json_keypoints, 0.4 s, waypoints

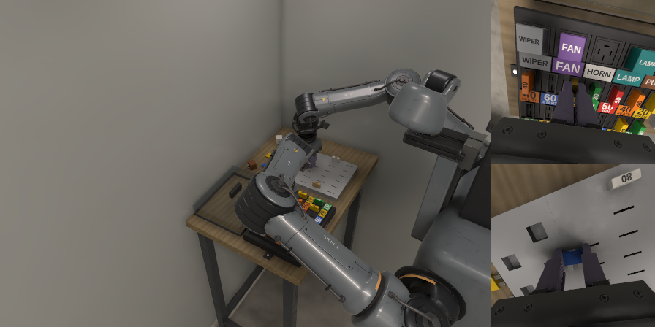R 596 -291 32, 0 -12 -99, -100 5 -1, 28. L 485 21 69, 0 0 -100, 11 -99 0, 8. Base. Camera 21 652 948, 53 -55 -64, -76 -65 -7
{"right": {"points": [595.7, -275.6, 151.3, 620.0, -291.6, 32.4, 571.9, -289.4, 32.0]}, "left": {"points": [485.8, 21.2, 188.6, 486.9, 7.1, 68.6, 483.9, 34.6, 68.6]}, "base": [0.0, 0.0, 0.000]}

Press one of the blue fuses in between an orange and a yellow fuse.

{"right": {"points": [595.7, -275.8, 151.2, 627.7, -292.2, 32.4, 564.6, -289.3, 31.8]}, "left": {"points": [486.0, 21.2, 189.5, 487.6, 1.6, 69.5, 483.4, 40.1, 69.4]}}
